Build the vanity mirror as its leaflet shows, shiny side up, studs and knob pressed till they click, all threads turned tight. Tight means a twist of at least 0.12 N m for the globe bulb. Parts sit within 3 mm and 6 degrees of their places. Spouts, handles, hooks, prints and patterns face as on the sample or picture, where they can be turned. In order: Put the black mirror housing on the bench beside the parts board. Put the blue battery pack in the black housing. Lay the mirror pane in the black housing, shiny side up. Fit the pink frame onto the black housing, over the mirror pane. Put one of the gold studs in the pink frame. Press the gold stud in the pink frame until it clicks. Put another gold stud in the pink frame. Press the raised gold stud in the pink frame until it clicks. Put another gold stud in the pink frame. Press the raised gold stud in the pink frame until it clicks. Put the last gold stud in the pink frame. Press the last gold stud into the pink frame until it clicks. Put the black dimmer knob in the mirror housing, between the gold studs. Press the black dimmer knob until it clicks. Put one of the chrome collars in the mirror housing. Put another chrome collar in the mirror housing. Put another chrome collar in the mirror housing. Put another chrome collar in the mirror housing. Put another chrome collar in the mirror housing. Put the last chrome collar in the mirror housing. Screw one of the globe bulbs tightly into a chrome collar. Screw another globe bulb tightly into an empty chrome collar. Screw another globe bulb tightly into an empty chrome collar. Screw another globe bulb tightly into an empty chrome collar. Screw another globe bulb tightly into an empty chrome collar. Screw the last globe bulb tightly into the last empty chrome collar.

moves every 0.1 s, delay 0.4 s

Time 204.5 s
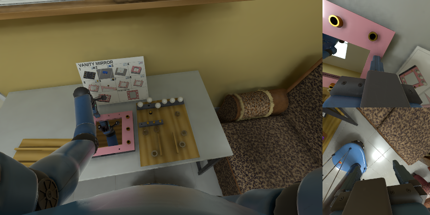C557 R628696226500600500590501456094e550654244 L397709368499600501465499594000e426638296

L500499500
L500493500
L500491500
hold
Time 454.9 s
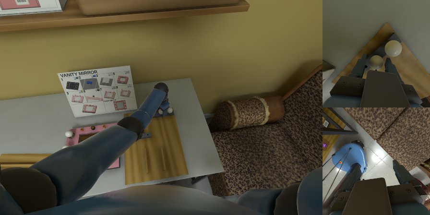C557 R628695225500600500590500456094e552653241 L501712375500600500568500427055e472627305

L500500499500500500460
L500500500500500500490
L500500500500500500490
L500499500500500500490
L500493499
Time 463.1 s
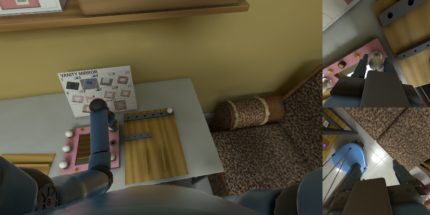C557 R628695225500600500590500456094e552653241 L427705344500600500590500457047e443651265

L500500500500450500500
L500500500500450500500
L500499500500449500500
L500499500500449500500
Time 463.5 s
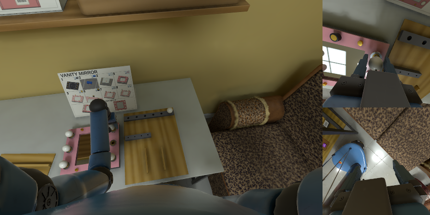C557 R628695225500600500590500456094e552653241 L427705344500600500591500542047e443651265

L500500500500449500500
L500500500500449500500
L500500500500450500500
L500500500500450500500
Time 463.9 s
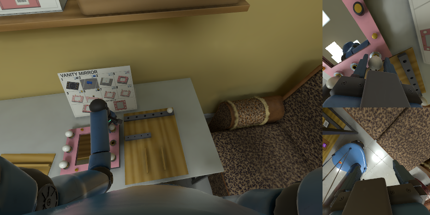C557 R628695225500600500590500456094e552653241 L427705344500600500535500593047e443651265

L500500500500449500500
L500499500500449500500
L500499500500449500500
L500500500500451500494
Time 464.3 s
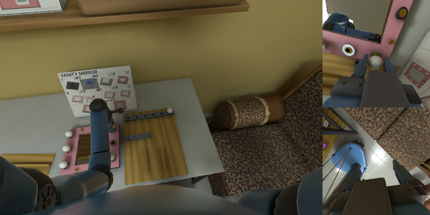C557 R628695225500600500590500456094e552653241 L427705344500600500469500595047e443651265

L500500500500459500500
L500500499500469500500
L500500499500483500494
hold
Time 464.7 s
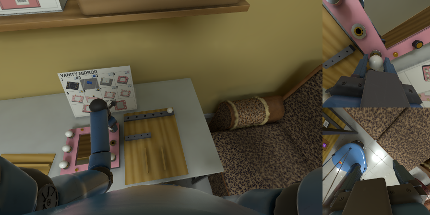C557 R628695225500600500590500456094e552653241 L427705344500600500407500538047e443651265

L500500500500500500494
hold
L500500500500500500494
hold
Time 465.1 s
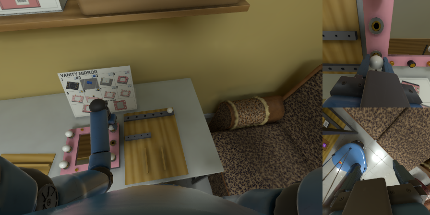C557 R628695225500600500590500456094e552653241 L427705343500600500400500500037e443651265

hold
L500500500500512500500
L500500500500526500500
L500500500500537500500
L500500500500546500500
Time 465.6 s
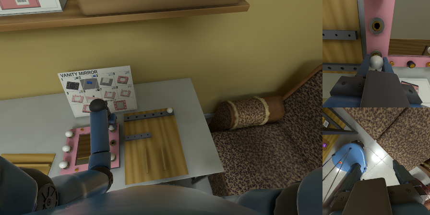C557 R628695225500600500590500456094e552653241 L427705344500600500400500500036e443651265

L499500500500550500500
L499500500500550500500
L499500501500551500500
L499500501500551500500
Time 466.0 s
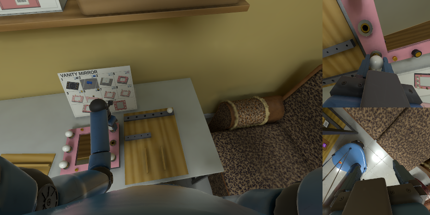C557 R628695225500600500590500456094e552653241 L427705343500600500414500552036e443651265

L499500501500551500500
L499500501500551500500
L498500502500551500500
L498500502500550500500
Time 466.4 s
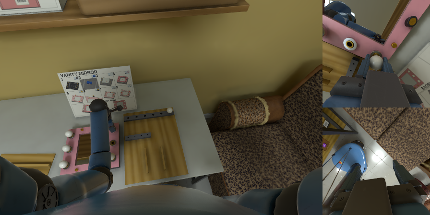C557 R628695225500600500590500456094e552653241 L427705343500600500475500597036e443651265

L498500502501550500500
L499500502501551500500
L499500503500551500500
L499500503500551500500
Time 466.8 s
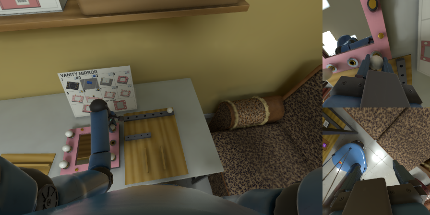C557 R628695225500600500590500456094e552653242 L427705343500600500550500587036e443651265

L499500503501551500500
L499500503501551499500
L500500503501551499500
L500500503501550499500
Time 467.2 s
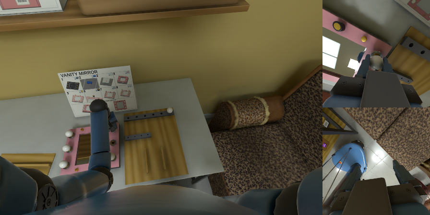C557 R628695225500600500590500456094e552653242 L427705343500600500596500527036e443651266

L500500503500551499500
L501500503500551499500
L501500503500551499500
L501500503500551499500
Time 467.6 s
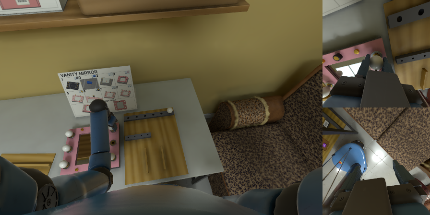C557 R628695225500600500590500456094e552653242 L427705343500600500588500452036e443651265

L501500502500551499500
L501500502500551499500
L501500502500551499500
L501500501500551500500
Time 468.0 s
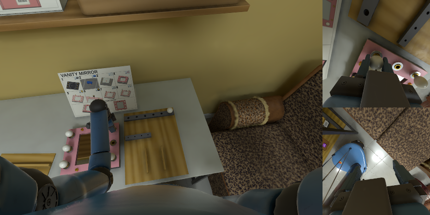C557 R628695225500600500590500456094e552653242 L427705343500600500529500404036e443651265

L501500501500551500500
L501500501500549500511
L501500501500541500500
L501500501500531500500
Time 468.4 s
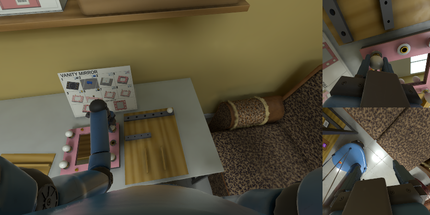C557 R628695225500600500590500456094e552653241 L427705343500600500462500408036e443651265

L501500500500517500500
hold
L500500500
hold
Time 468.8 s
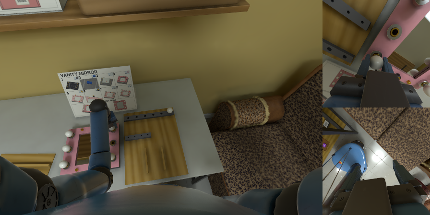C557 R628695225500600500590500456094e552653241 L427705344500600500410500456036e443651265

hold
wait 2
L500500500500488500500
L500500500500475500500
L500500500500463500500
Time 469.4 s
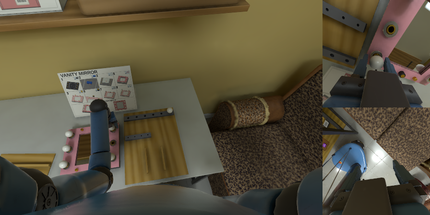C557 R628695225500600500590500456094e552653241 L427705344500600500408500460047e443651265

L500500500500454500500
L500500500500450500500
L500499500500449500500
L500499500500449500500
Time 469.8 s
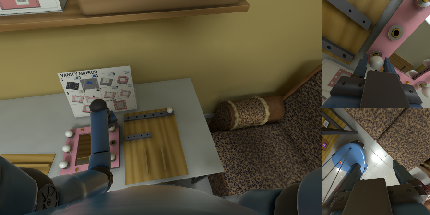C557 R628695225500600500590500456094e552653241 L427705344500600500428500431047e443651265

L500500500500449500500
L500500500500449500500
L500500499500449500500
L500500499500450500500
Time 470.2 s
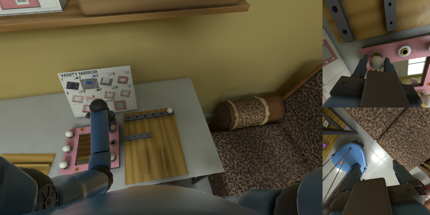C557 R628695225500600500590500456094e552653241 L427705344500600500486500401047e443651265

L500500500500450500500
L500500500500449500500
L500499500500449500500
L500499500500449500500
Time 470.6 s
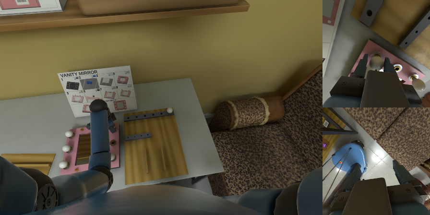C557 R628695225500600500590500456094e552653241 L427705343500600500560500420047e443651265

L500500500500449500500
L500500500500449499500
L500500500500449500500
L500500500500450500500
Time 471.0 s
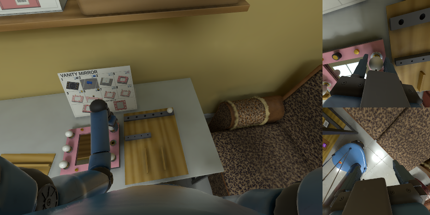C557 R628695225500600500590500456094e552653241 L427705343500600500599500484047e443651265

L500500500500449500500
L500500500500449500500
L500499500500449500500
L500499500500449500500
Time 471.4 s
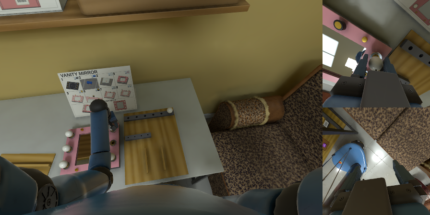C557 R628695225500600500590500456094e552653241 L427705344500600500575500566047e443651265

L500500500500449500500
L500500500500450500500
L500500500500450500500
L500500500500449500500
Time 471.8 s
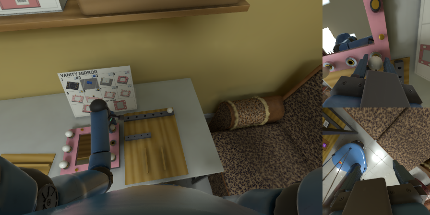C557 R628695225500600500590500456094e552653241 L427705344500600500507500600047e443651265

L500500500500449500500
L500499500500449500500
L500499499500451500494
L500500499500459501500
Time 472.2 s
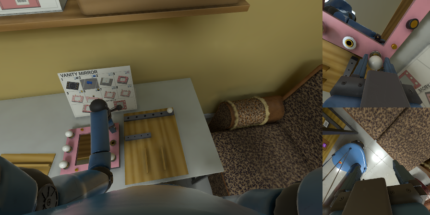C557 R628695225500600500590500456094e552653241 L427705344500600500435500576047e443651265

L500500500500470500500
L500500500500484500500
L500500500500494500494
hold
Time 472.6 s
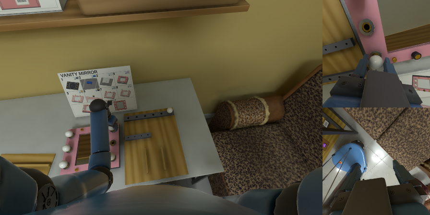C557 R628695225500600500590500456094e552653241 L427705343500600500401500515047e443651265

L500500500500500500494
hold
L500500500500501500494
hold
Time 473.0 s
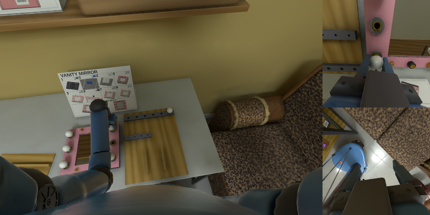C557 R628695225500600500590500456094e552653241 L427705344500600500400500500037e443651265

hold
L500500500500512500500
L500500500500525500500
L500500500500537500500
L500500500500546500500
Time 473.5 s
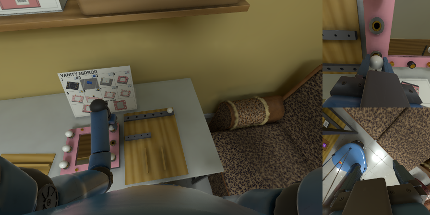C557 R628695225500600500590500456094e552653241 L427705344500600500400500501036e443651265

L499500500500550500500
L499500500500551500500
L499500500500551500500
L499500501500550500500
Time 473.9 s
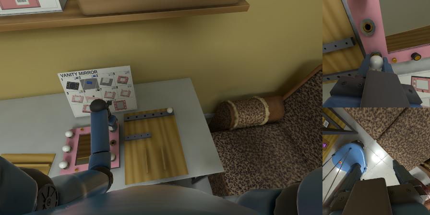C557 R628695225500600500590500456094e552653241 L427705344500600500410500543036e443651265

L499500501500550500500
L498500501500551500500
L498500502500551500500
L498500502500551500500
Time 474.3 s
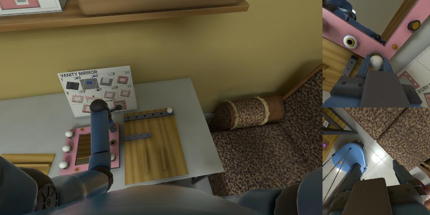C557 R628695225500600500590500456094e552653241 L427705343500600500457500590036e443651265

L498500502500551500500
L499500502500551500500
L499500503500551500500
L499500503500551500500
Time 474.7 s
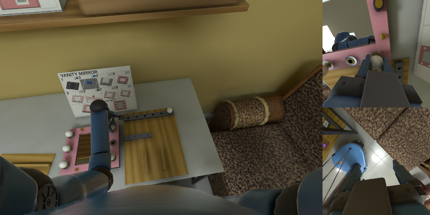C557 R628695225500600500590500456094e552653242 L427706343500600500541500591036e443651265

L499500503500551500500
L499500503500550500500
L500500503500551500500
L500500503501551500500
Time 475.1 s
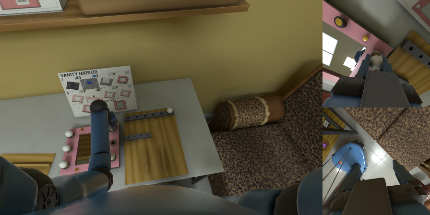C557 R628695225500600500590500456094e552653242 L427706343500600500593500536036e443651265

L500500503501551499500
L501501503500551499500
L501501503500551500500
L501501503500551499500
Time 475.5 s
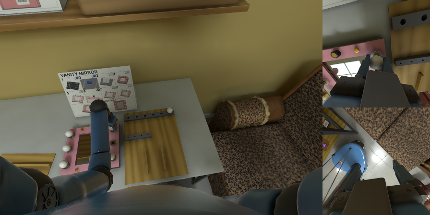C557 R628695225500600500590500456094e552653242 L427706343500600500592500460036e443651265

L501501502500551499500
L501501502500551500500
L502501502500551500500
L502501502500551500500
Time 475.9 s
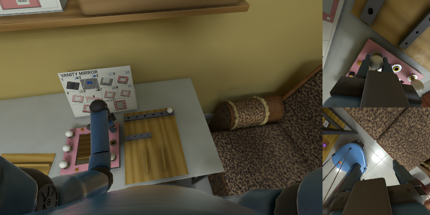C557 R628695225500600500590500456094e552654242 L427706343500600500538500407036e443651266

L502501501500551500500
L501501501500549500511
L501501501500541499500
L501501500500531500500
